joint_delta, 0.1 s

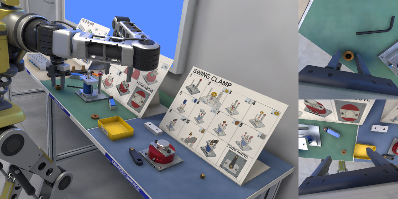R joints 88 69 -79 127 95 -98 59, 341 -261 197, 0 0 -100, 0 -100 0, 108. L joints 78 41 -103 116 -108 75 -90, 355 134 24, 0 0 -100, 19 -98 0, 46. Torso joints 362. Base. Camera -507 -931 567, 79 47 -40, 55 -83 12

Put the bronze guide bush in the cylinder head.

L500500500500500500500460 B500500500
